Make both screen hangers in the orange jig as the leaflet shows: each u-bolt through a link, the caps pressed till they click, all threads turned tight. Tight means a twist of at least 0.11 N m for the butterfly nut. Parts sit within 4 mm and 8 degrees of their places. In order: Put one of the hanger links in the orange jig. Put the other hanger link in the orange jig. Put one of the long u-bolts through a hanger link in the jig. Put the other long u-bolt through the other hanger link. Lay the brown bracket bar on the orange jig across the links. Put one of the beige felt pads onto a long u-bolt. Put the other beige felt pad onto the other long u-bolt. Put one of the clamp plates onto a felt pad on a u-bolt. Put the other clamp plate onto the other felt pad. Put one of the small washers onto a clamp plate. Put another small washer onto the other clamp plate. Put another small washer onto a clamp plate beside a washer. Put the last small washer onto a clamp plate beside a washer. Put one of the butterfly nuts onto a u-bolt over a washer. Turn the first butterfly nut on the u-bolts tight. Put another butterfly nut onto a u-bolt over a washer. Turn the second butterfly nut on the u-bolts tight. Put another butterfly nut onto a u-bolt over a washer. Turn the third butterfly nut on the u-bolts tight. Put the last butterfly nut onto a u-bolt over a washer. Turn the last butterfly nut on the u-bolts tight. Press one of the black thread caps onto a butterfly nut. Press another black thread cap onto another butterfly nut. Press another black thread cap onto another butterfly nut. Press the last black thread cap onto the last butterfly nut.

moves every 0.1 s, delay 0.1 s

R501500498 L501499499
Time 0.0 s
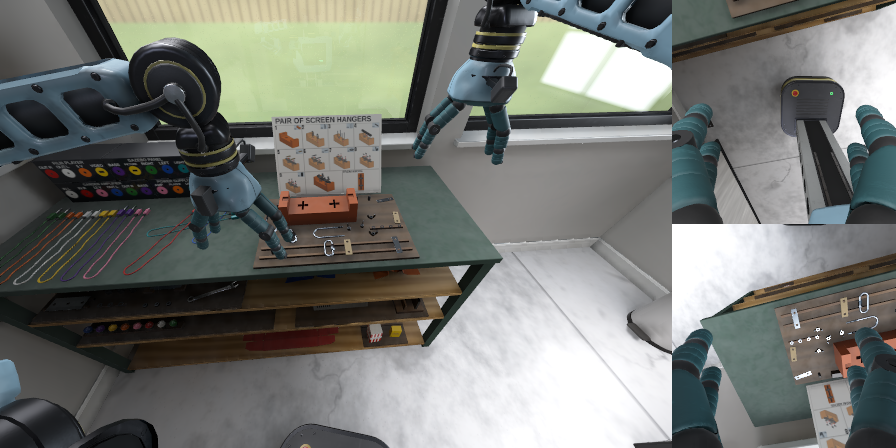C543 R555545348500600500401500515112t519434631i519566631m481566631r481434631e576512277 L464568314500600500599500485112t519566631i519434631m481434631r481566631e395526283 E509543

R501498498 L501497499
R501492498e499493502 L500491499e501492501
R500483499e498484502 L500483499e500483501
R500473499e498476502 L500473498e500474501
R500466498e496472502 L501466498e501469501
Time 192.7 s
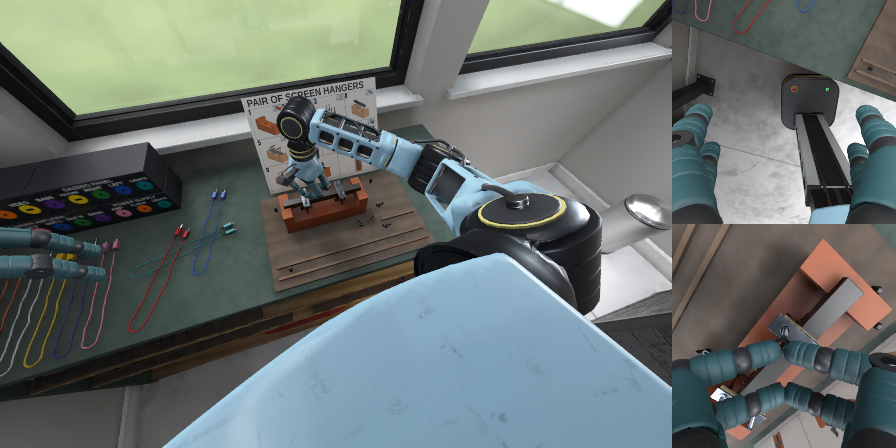C559 R482627353504599491416508553001t519490610i519508608m481506608r481494608e551583332 L415563266500600500580500560112t519566631i519434631m481434631r481566631e389522196 E464558

R501509499499500499500
hold
hold
Rt500505496i500494497
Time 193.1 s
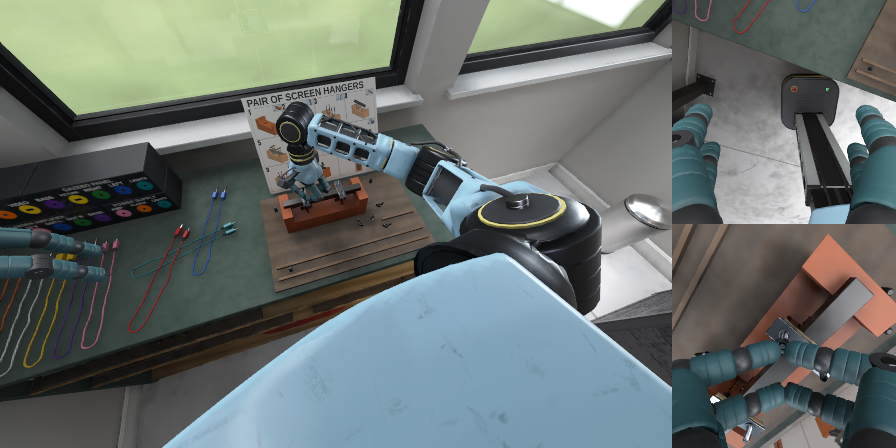C559 R482629353505599490416510553001t519490610i519508608m481506608r481494608e551584332 L415563266500600500580500559112t519566631i519434631m481434631r481566631e389522196 E464558

hold
hold
Rt500502498i500497498m500498498r500502498
Rt500499501i500499499m500499500r500499500
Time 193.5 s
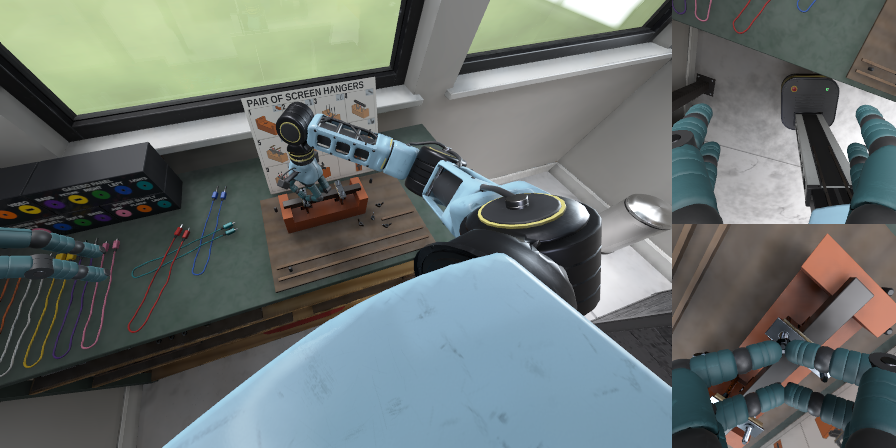C559 R482629353505599490416510553001t519491609i519509610m481506608r481494608e551584332 L415563266500600500580500560112t519566631i519434631m481434631r481566631e389522196 E464558

Rt500497501i500502499m500502500r500498500
Rt500495501i500504499m500504500r500496500
Rt500493500i500507499m500509500r500492500
Rt500495500i500506500
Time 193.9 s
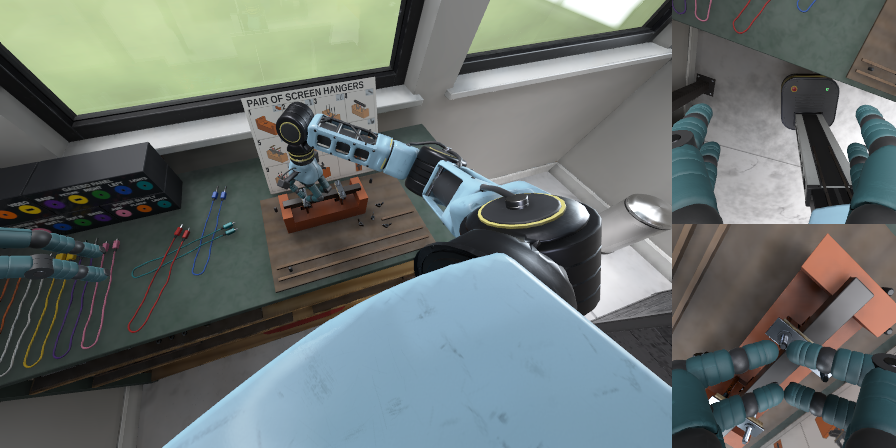C559 R482629353505599490416510553007t519488610i519511609m481508608r481491608e551584332 L415563266500600500580500560112t519566631i519434631m481434631r481566631e389522196 E464558

Rm500506501r500494501
hold
hold
Ri500501500
Rm500501500
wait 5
R501499499
hold
hold
R501490499
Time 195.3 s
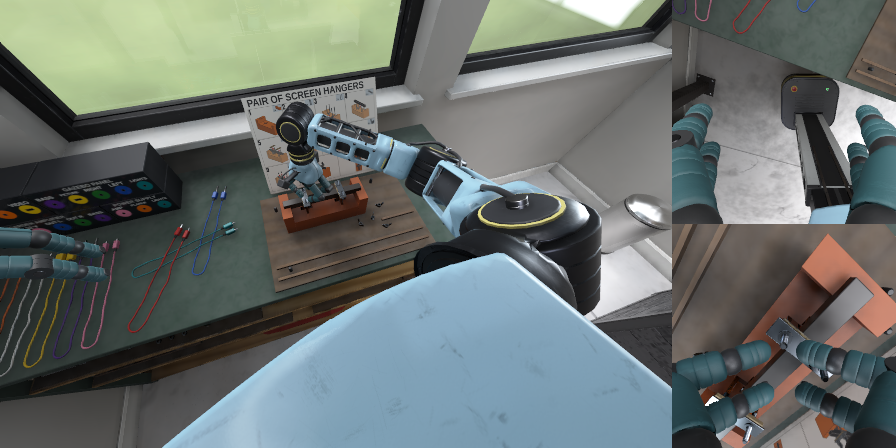C559 R482629352505599490416510553016t519484610i519516609m481516609r481484609e551584332 L415563266500600500580500560112t519566631i519434631m481434631r481566631e389522196 E464558

R501481499e500489506
R501472500e501482509
R502470499e501478511
R502477500e501483508
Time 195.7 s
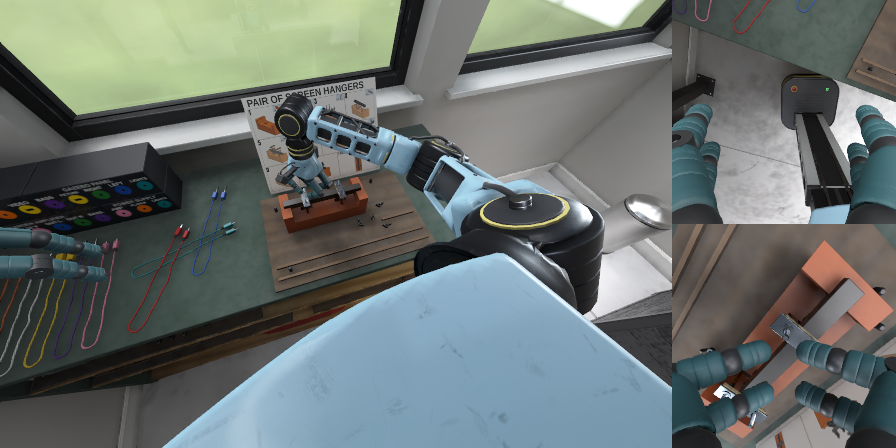C559 R482622353505599490416509553016t519484610i519516609m481516609r481484609e552580334 L415563266500600500580500559112t519566631i519434631m481434631r481566631e389522196 E464558

R501486499
hold
hold
hold
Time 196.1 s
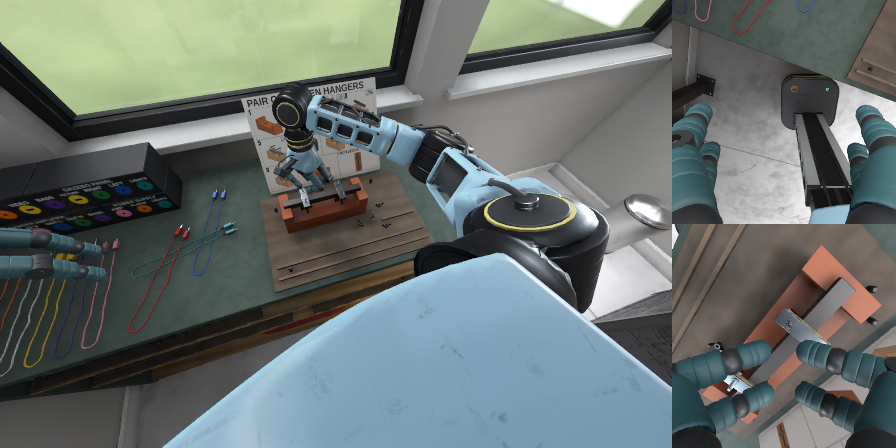C559 R482619352505599490416510553016t519484610i519516609m481516609r481484609e552577335 L415563266500600500580500560112t519566631i519434631m481434631r481566631e389522196 E464558

hold
Rt500498502i500502503m500502503r500498503
Rt500488513i500512514m500512514r500488514
Rt500472521i500530522m500530522r500469522
Rt500460519i500543519m500543519r500457519
Rt500462510i500539511m500539511r500461511
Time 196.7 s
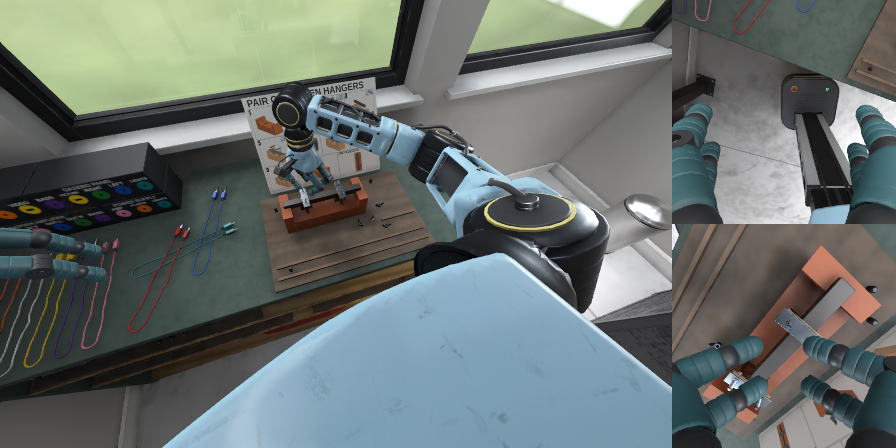C559 R482619353505599490416510553037t519473622i519526621m481526621r481475621e552577335 L415563266500600500580500560112t519566631i519434631m481434631r481566631e389522196 E464558

Rt500476502i500524503m500524503r500476503
Rt500489499i500513499m500513499r500487499
hold
hold
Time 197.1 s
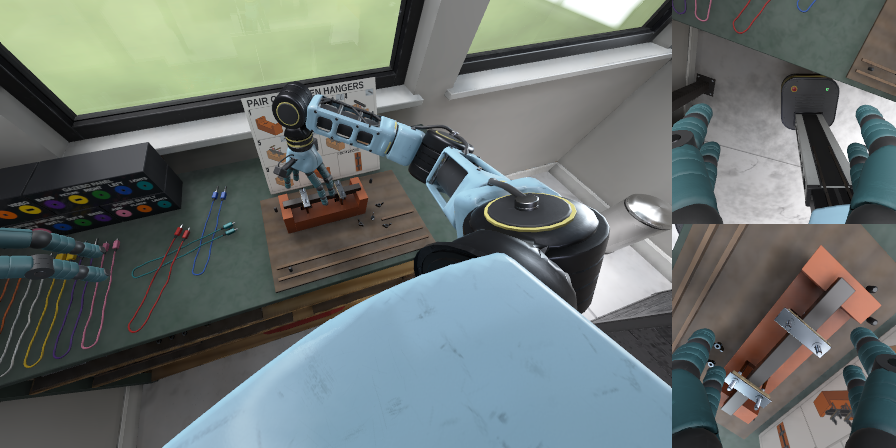C559 R482619352505599490416510553112t519435632i519563632m481563632r481437632e552577335 L415563266500600500580500560112t519566631i519434631m481434631r481566631e389522196 E464558

R504500500500496500500t500511500i500488500m500488500r500511500e503494502
R508500501500491501500i500488500m500488500e508490503
R514499502500483502500t500511500i500488500m500488500r500512500e514488503
R519499503500476503500t500510499i500490499m500490499r500510499
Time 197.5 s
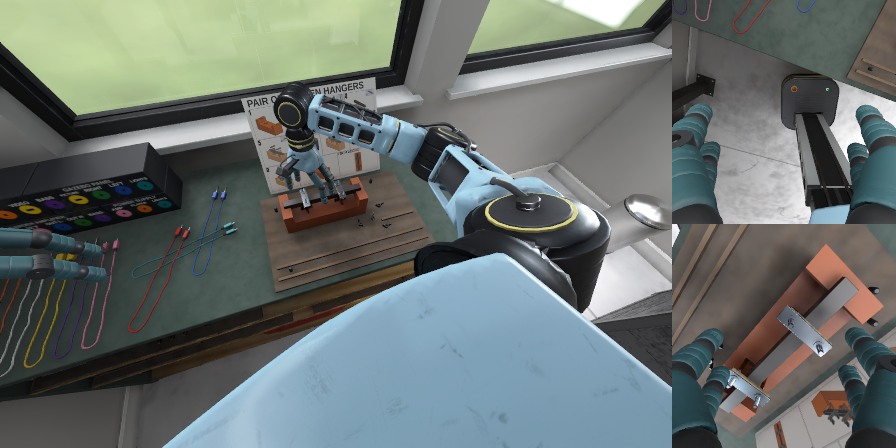C559 R484619353505599490412509546093t519445632i519555631m481554631r481445632e554575336 L415563266500600500580500559112t519566631i519434631m481434631r481566631e389522196 E464558

R523499504500471503500t500511500i500489500m500489500r500510500
R526499504500467503500t500511500i500489500m500489500r500511500
R528500504500465503500t500512500i500488500m500488500r500512500
R528500505500464503500t500511500i500489500m500489500r500511500
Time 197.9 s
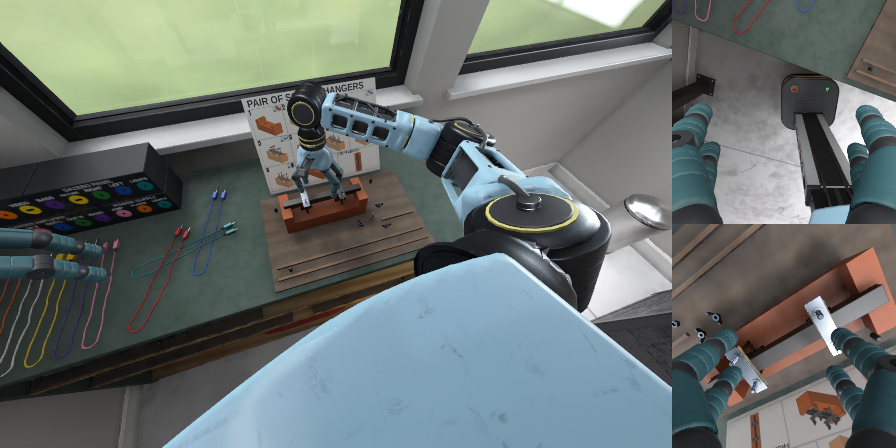C559 R491619354504600492401505515069t519458631i519543631m481543631r481457631e561573335 L415563266500600500580500560112t519566631i519434631m481434631r481566631e389522196 E464558

R529500505500464503500t500511500i500489500m500489500r500511500
R528499505500464503500t500512500i500488500m500488500r500512500
R529499505500465503500t500512500i500488500m500488500r500512500
R528499504500465503500t500513500i500488500m500488500r500512500
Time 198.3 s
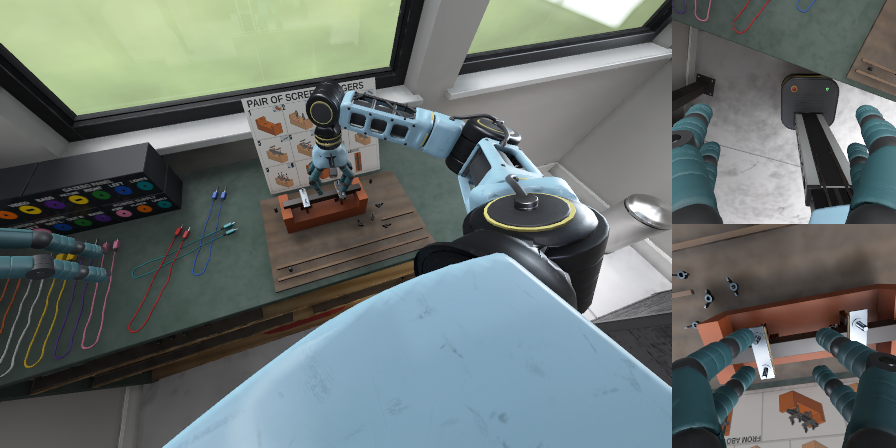C559 R500619356503600494403502477042t519472631i519530631m481530631r481470632e570570334 L415563266500600500580500560112t519566631i519434631m481434631r481566631e389522196 E464558

R528500505500464503500t500513500i500487500m500487500r500513500
R528499505500464502500t500506500i500487500m500487500r500513500
R528499505501464502500t500506500i500494500m500494500r500506500
R528499504501464502500i500494500m500494500r500506500
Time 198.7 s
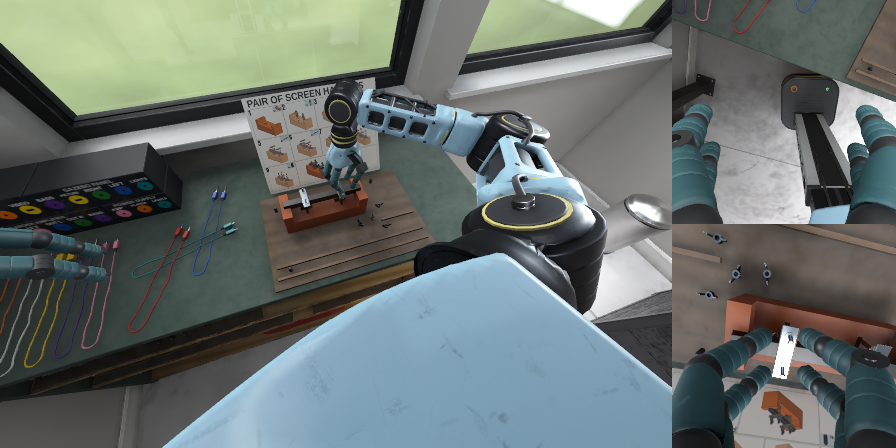C559 R508619358503600495419499442018t519483631i519517631m481517632r481483632e577567331 L415563266500600500580500560112t519566631i519434631m481434631r481566631e388522196 E464558

R528500504501464502500t500507498i500493497m500493497r500508497
R528499504501464502500t500502499i500498499m500498499r500502499
R528499505501464502500i500499500m500499500r500501500
R528499505501464501500t500498501
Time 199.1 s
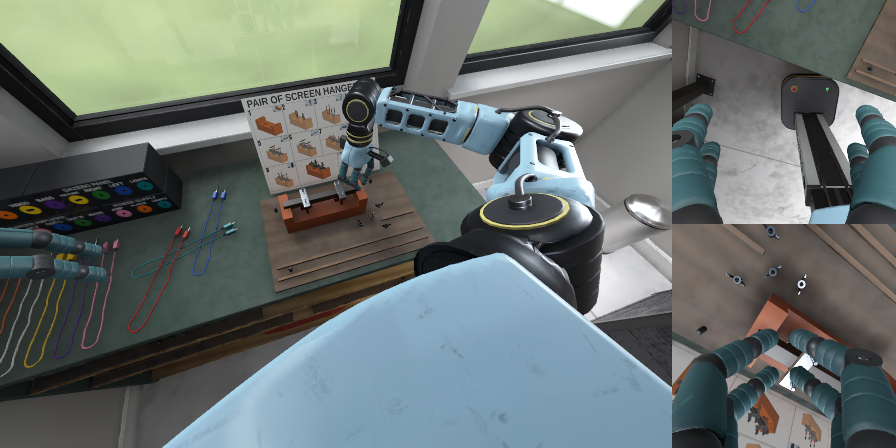C559 R517619360502600497447498415010t519487630i519513630m481513630r481487630e585562328 L415563266500600500580500560112t519566631i519434631m481434631r481566631e388522196 E464558

R528499505501464501500i500501501m500501501
R528500504501464501500
R529501504501464501500
R528502504501464501500
